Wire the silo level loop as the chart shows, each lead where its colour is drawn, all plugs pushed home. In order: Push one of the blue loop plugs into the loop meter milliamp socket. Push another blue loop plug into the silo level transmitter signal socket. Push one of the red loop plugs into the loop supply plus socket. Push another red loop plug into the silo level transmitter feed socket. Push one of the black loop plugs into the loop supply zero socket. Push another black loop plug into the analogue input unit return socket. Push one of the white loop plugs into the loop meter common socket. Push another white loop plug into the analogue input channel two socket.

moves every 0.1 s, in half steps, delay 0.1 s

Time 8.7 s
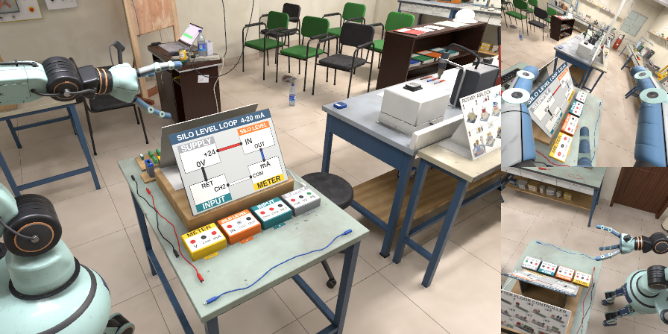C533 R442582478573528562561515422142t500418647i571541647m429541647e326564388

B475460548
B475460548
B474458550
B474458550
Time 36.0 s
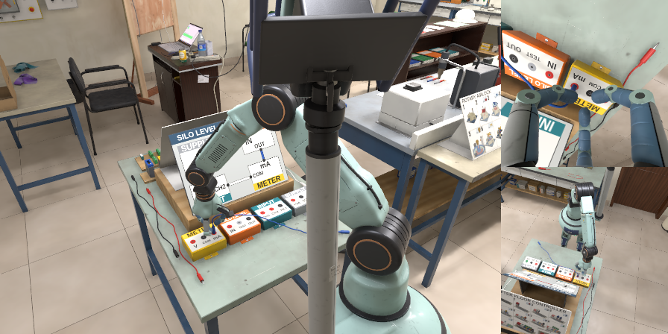C533 R463703470500599515410507456024t500480633i517510632m483510633e517578430

R517422477511502496500
R543440490506506494500
R569462500501510490500
R590478509499512487500
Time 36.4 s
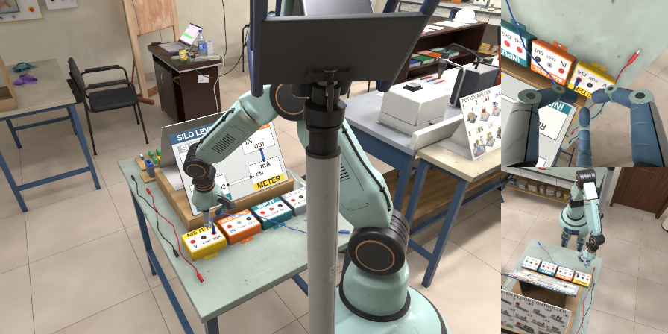C533 R466686463502597524410512458024t500481633i517510632m483510633e527568422

R601488517498512488500
R606496521498514488500
R605500524497516486500
R607502527497514486500
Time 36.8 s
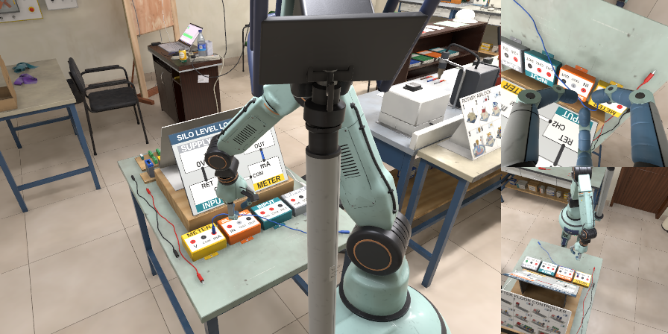C533 R489682466513597522408520467024t500481633i517510632m483510633e537563420

R606504530497514486500
R603506529497514486500
R602506530498514485500
R604506531498514485500
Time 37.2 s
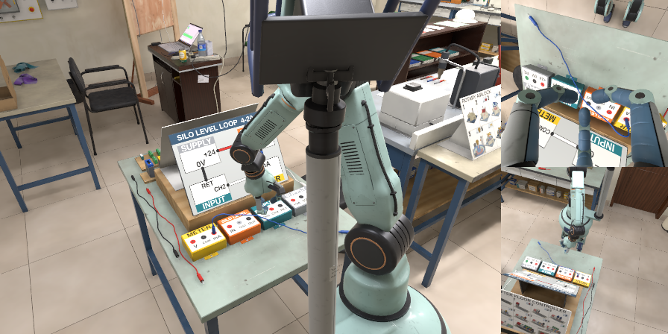C533 R513682472525595517407528477024t500481633i517510632m483510633e544561422

R605506533497514486500
R603508532497514486500
R603512532498514485500
R603522532498516485500
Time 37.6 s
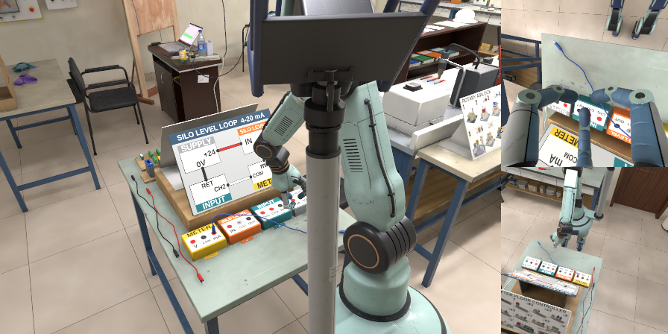C533 R536684479536593512408537486024t500481633i517510632m483510633e549561425

R595536531498516485500
R587552532498516485500
R578566529498516485500
R566578527498514485500
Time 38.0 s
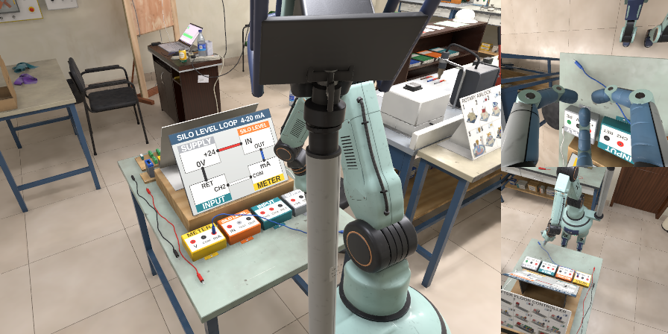C533 R555689484545589506411545495024t500481633i517510632m483510633e550565436

R555586524498512485500
R545588523499512487500
R536582519499512489500
R526562513501508493500
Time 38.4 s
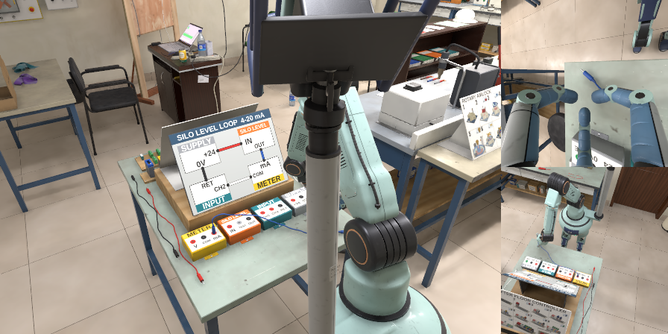C533 R571709491555583498417555504024t500481633i517510632m483510633e547579455

R516538507500504496500
R508518502
hold
hold
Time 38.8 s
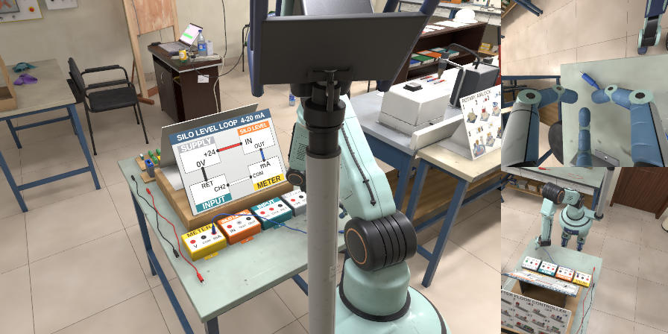C533 R575718492558581494419559507024t500481633i517510632m483510633e547587463

hold
hold
R509508495
R519518489
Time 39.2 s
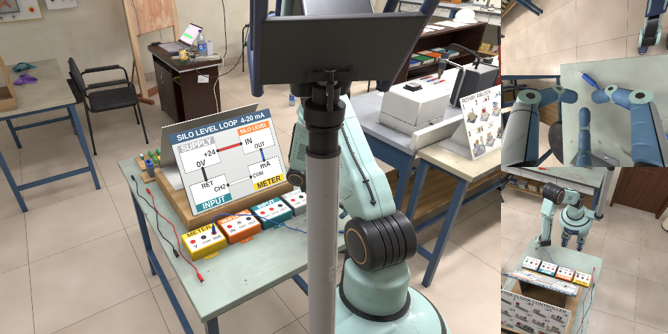C533 R575718492558581495419559507024t500481633i517510632m483510633e547587463

R531530482
R535538480
R524538486
R509534495
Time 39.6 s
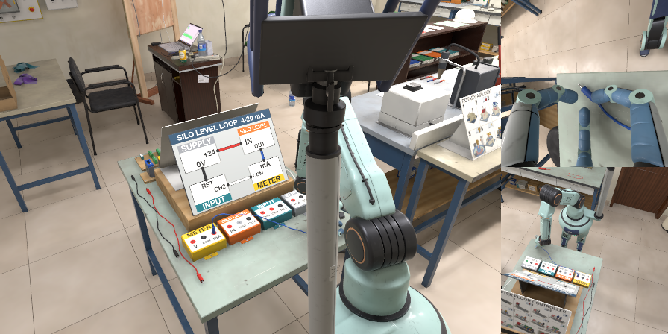C533 R581724489558581495419559507024t500481633i517510632m483510633e549590466

R500524500
R500516500
hold
Rt500505500i496500501m504500501
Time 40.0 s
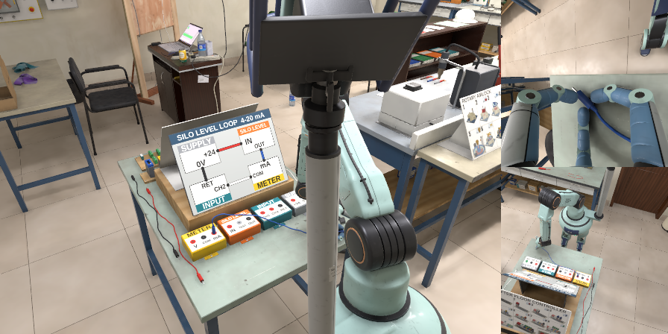C533 R582729488558581495419558508022t500481633i517508632m483508632e549594469

R503508501i496500501m504500501
Rm504500501
Rt500504500i495500501m505500501
Rt500504500i495500501m505500501
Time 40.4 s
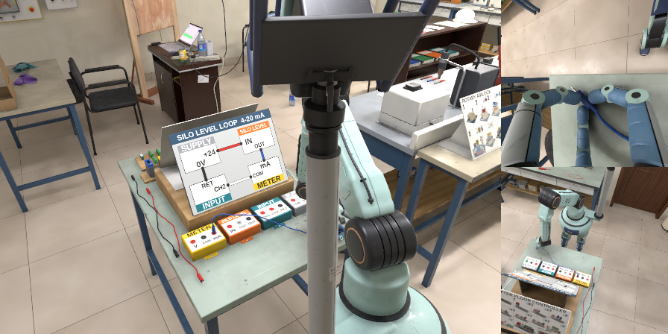C533 R582729488558581495419558508015t500485633i515506632m485506632e549594469

Rt500502500m505500500
Rt500499500i495499500m501502500
Rt500501500i498501499m503501499
Rt500503498i495499497m505499497
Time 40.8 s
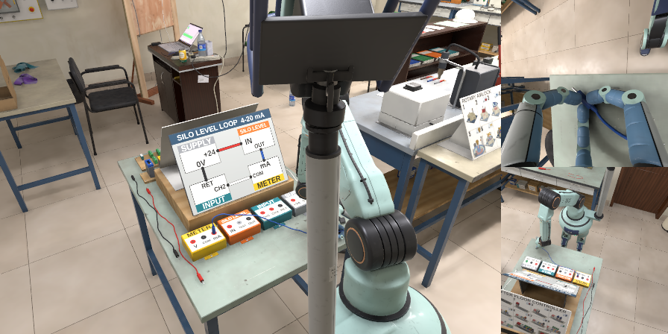C533 R582730488558581495419558508010t500486633i512504633m488504633e549594469

Rt500504497i495499496m507499496
R502500499i494499496
R502492499t500503499
R502476499
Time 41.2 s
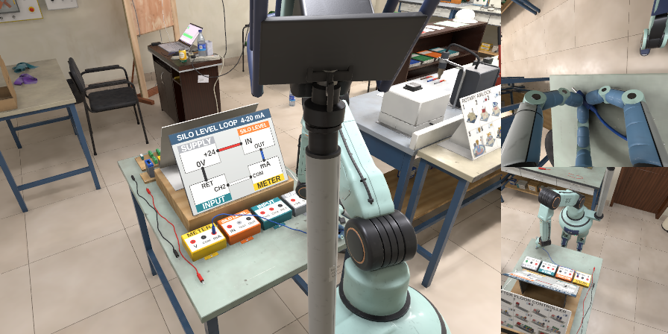C533 R582729488558581495419558507008t500489630i512504633m488505633e549594469

R500454500t500500501i493499496m507498496
R500448500
R501460497
R500476500
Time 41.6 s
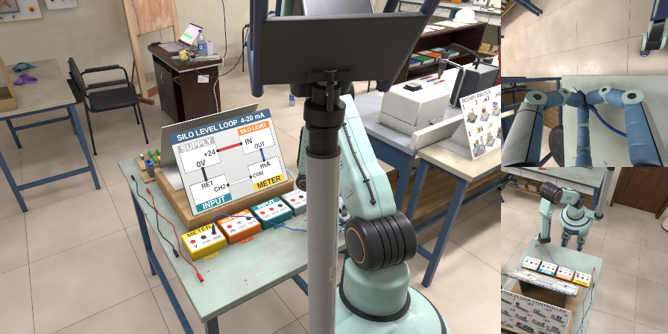C533 R582721488558581495419558507008t500490631i512504633m488505633e550588464

hold
R500498500
Ri492499495
Rt500499501
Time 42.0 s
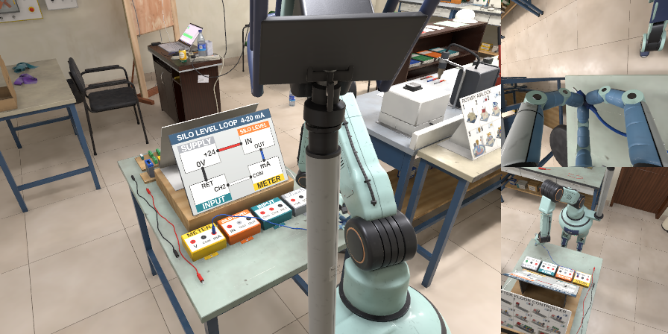C533 R582718488558581495419559507008t500490631i512504633m488505633e550585462

R496494497i492500495
R491484496502502503500m508499495
R481464490505504509500
R469440481506506515500
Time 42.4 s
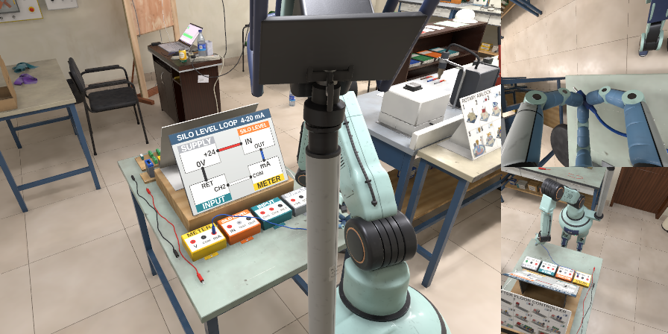C533 R581715488557582495418557509009t500489631i512505633m488505633e550584461

R460424477506508519500t500500501
R453414474507510521500
R452410472506510522500
R449406471506510524500
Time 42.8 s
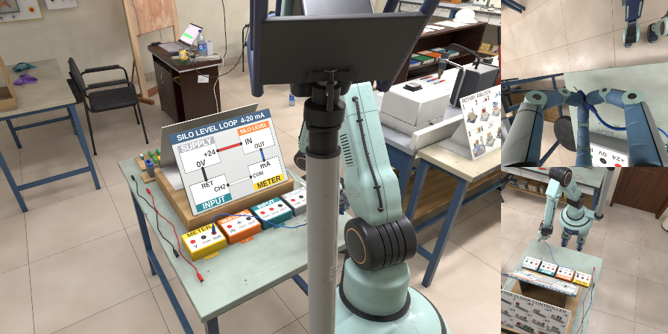C533 R571698482544590498412544517009t500489632i512505633m488505633e553569444

R449408471506510524500
R450408473506510524500
R450410473506510524500
R446410477506512524500
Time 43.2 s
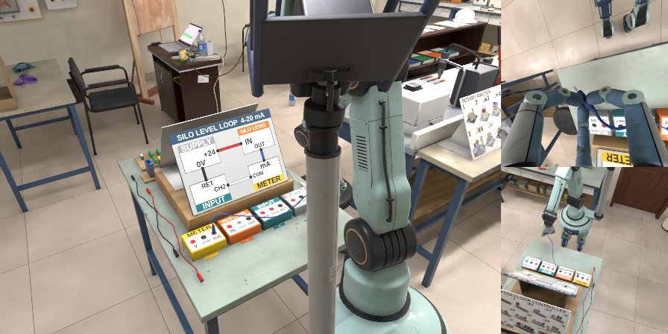C533 R559678476528596501407527525009t500489632i512505633m488505633e559557420

R438410484507512526500
R434416493508512527500
R428424506508512527500
R419434520508510527500
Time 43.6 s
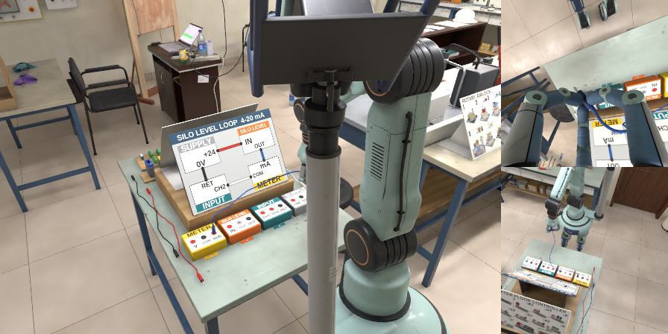C533 R545659474509599506406506535009t500489632i512505633m488505633e566553401

R413444533508510527500m509499495
R412456540508512527500
R409466551508512527500
R410474560508510527500
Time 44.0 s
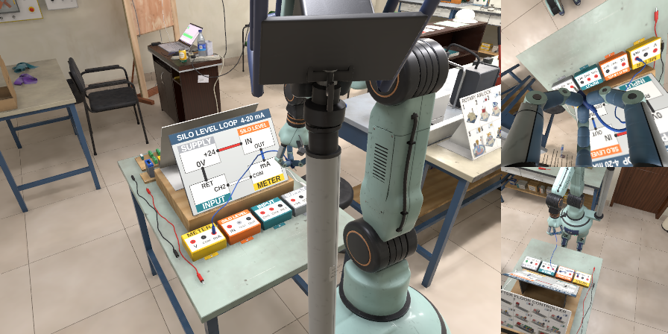C533 R526647481491599513410486542009t500489632i512505633m488505633e567553399

R410480564508510527500
R413484562509510525500
R412486561509508525500
R411490561509508525500
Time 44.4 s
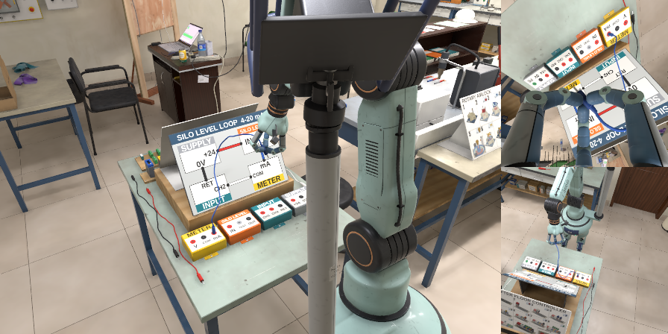C533 R506643494474595520418468547009t500489632i512505633m488505633e562554408

R421506556509502525500
R437528542507494521500
R459554525505486518500
R482580505503476514500
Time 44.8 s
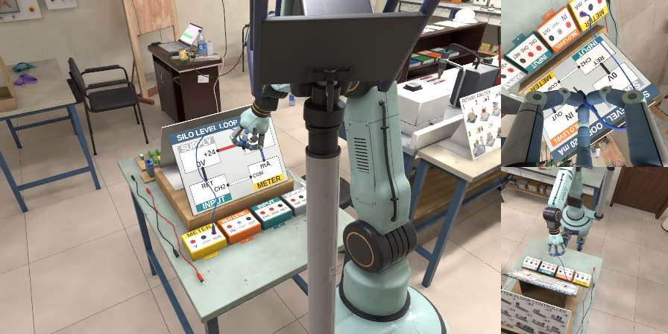C533 R490646505460588524423453544009t500489632i512505633m488505633e556557418

R501598493501468511500
R510606485502466508500
R514610481501466506500
R516606480500464504500
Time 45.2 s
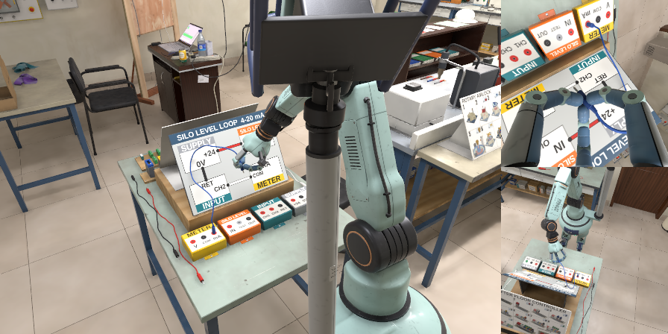C533 R490667503449585515419447525009t500489632i512505633m488505633e552561429

R514604481500466504500
R512600484502468503500
R508594486502474503500
R505580493501484502500
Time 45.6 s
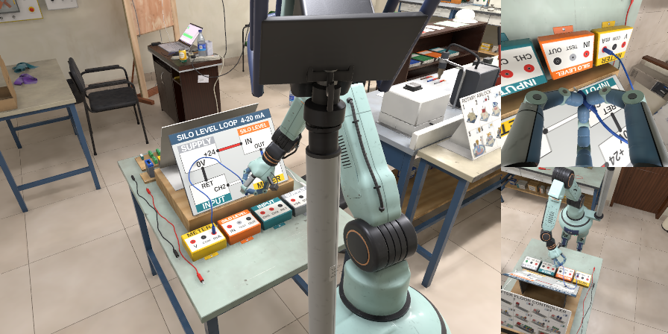C533 R492688499445584503416445506009t500489632i512505633m488505633e548570443

R502572499501492502500
R497562504500496500500
R497554504500498500500m509499494
R497540504
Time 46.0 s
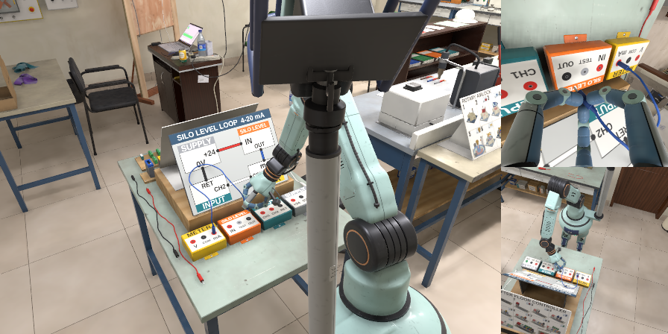C533 R493705498445583498417445499009t500489632i512505633m488505633e545579454

R499524503
R499510503
hold
hold
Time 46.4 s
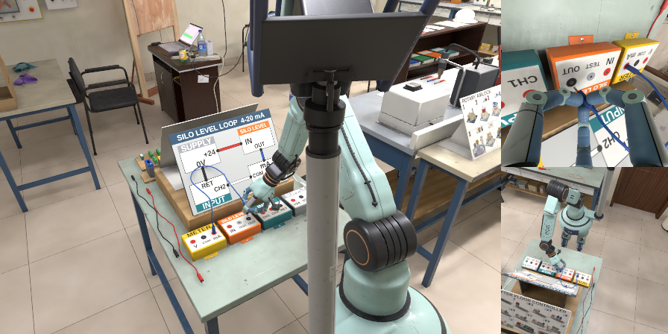C533 R492710499444583498417444499009t500489632i512505633m488505633e543583458

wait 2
R504504495
R507508492503500501500
R503508494
R499506498
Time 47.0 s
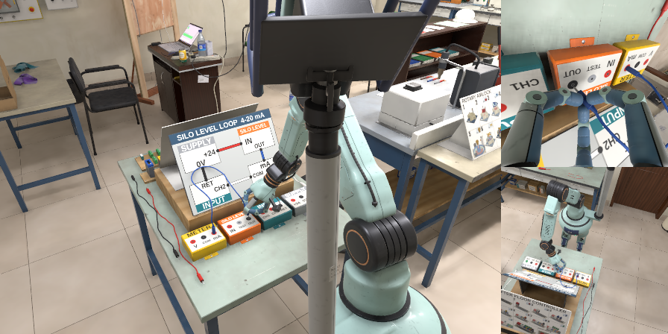C533 R493711498444583499417444499009t500489632i512505633m488505633e543583458

R497508502
R496508505
R499506503
R502504499501500497500
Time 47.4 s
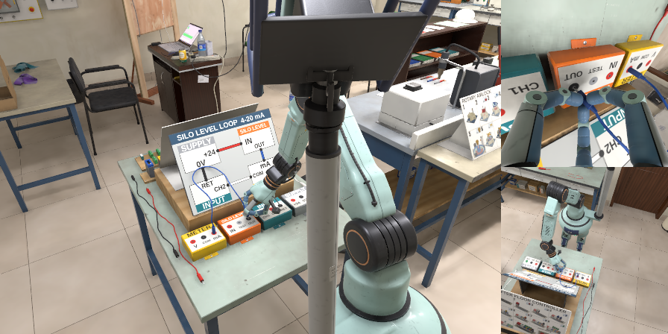C533 R493712498444583499417444498009t500489632i512505633m488505633e543584459

hold
hold
hold
hold
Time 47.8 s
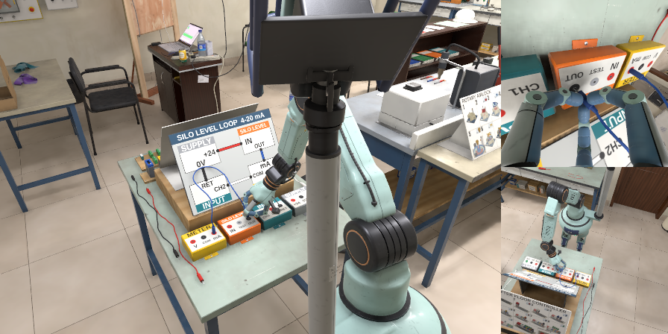C533 R493713498445584500416445498009t500489632i512506633m488506632e543584459

R503504501501500497500t500503497i492496495m508496495
R505506502501500493500t500504497i491496494m509496494
R507506501499500489500
R506508499499500487500
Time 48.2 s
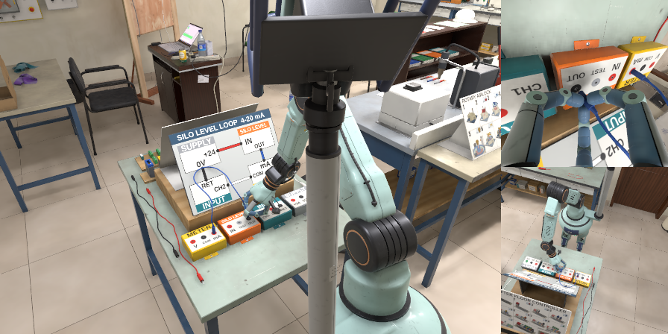C533 R493713498447585500415447498007t500491630i512505632m488505632e542584459

R506508499500500484500t500501500
R502508499500500484500
R500510500
R500510500500500496500
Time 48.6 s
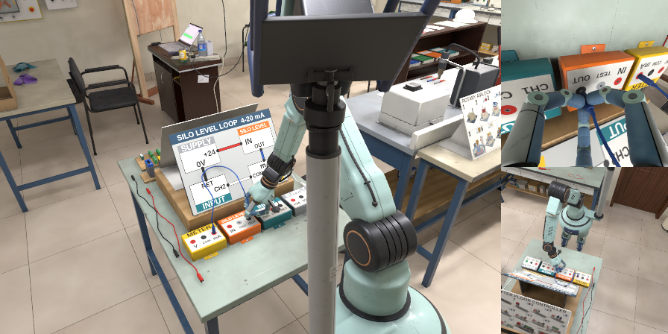C533 R495714498456590500410456498007t500492630i512505632m488505632e541584457

hold
R500506500
Ri490497495
hold
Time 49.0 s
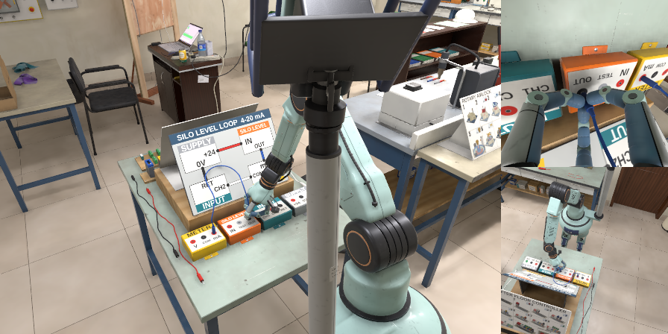C533 R495715498458591500409458498007t500492630i512505632m488505632e540584457

Ri493498496m507498496
R500502500500500496500t500501500i497499499m503499499
R500500500501500493500t500499500i501500500m499500500
R500500500501500493500t500496500i503501500m497501500
R499500498500500491500t500495500i503502500m497502500
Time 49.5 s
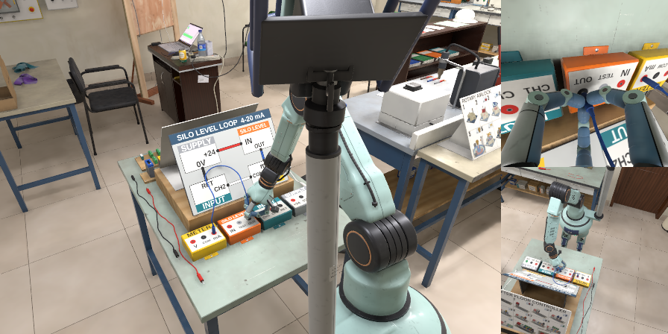C533 R495715498460592500408460498007t500492630i512505632m488505632e540584457

R497494499498500485500
R497486499499500478500i501501500
R496482497500500472500t500498501i500501500m500501500
R495480498501500469500t500502502i495499500m505499500
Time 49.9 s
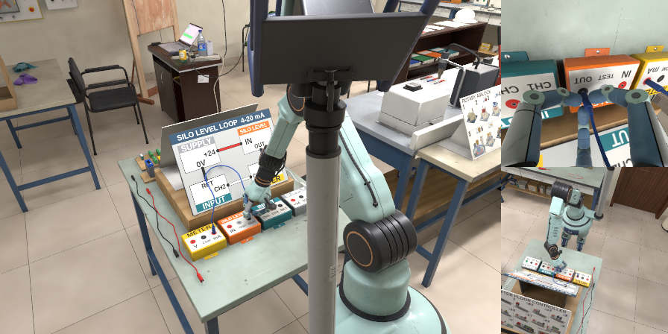C533 R495714498468595499405468498014t500487630i515507632m485507632e537583454

R496482500500500470500
R498484501501500474500t500503502
R500492500500500484500t500504501i496498500m504498500
Ri496498500m504498500
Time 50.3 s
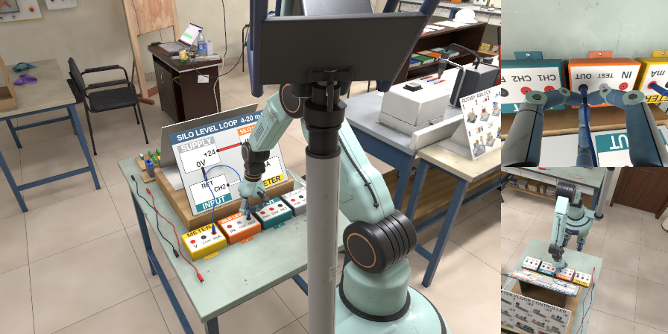C533 R494710498491600500400491498008t500489632i511506632m489506632e533582451

R500502500t500505500i496498500m504497500
R500504500t500505500i500501500m504497500
R500508500t500504498i495497497m505497497
R500514500t500510492i485492488m514492488
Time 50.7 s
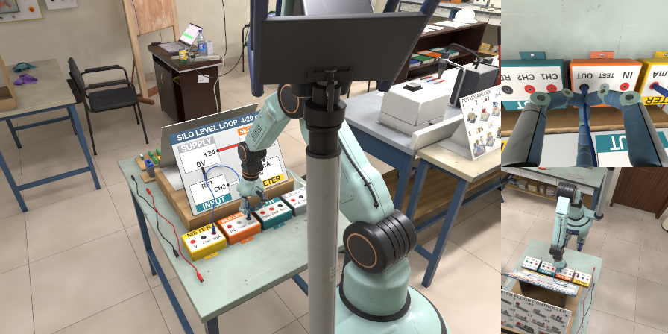C533 R495710498493600500400493498003t500492633i509505633m491505633e532582451

R500518500t500516486i477487479m521487479
R499520498t500518484i475486475m523486476
R499524498t500518485i475486476
R500524500
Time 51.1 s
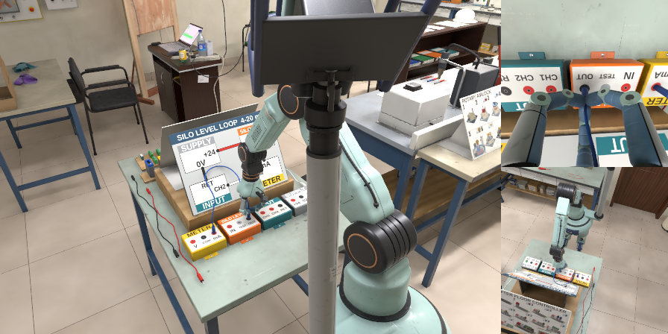C533 R495711498493600500400493498002t500493632i509505632m492505632e532583451

hold
hold
R499516498t500515487i478487479m521487480
R501512497t500505494i489493490m510493490
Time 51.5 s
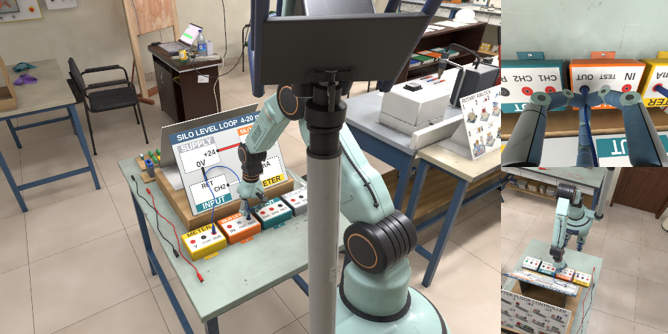C533 R494712498493600500400493498002t500493632i509505632m492506632e532583452

R502506499500500500500t500492499i502501498m497501498
R502500499t500488501i508505501m491504501
R502496499t500486502i510506502m490506502
R502494499t500492502m491505502
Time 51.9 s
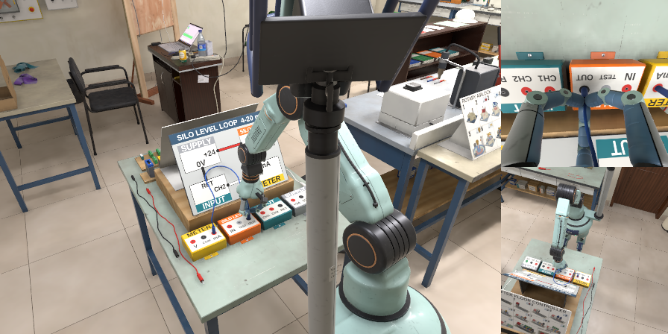C533 R494712498493600500400493498004t500490630i509505631m491505630e532583451

R507488501501500502500i503502501m496502501
R516478500500500504500t500501500m499500500
R534466499499500507500m501499500
R551458501499500510500
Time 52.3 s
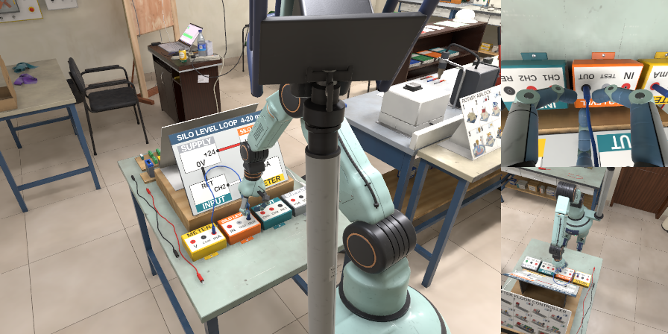C533 R496709498491600500400491498025t500480633i518510633m482510633e534581450

R553442500498500513500m501500500
R547428499499500514500
R533420493500502512500
R517424486497504506500
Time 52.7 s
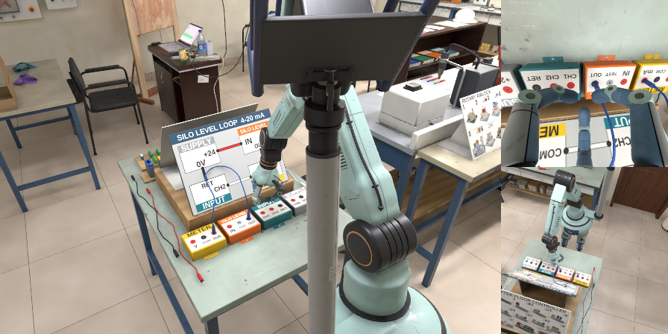C533 R506698498483599500401483498023t500481633i517510633m483510633e545571444

R498442476496508500500
R481462467494512494500
R473480465492514491500
R472492466493512488500
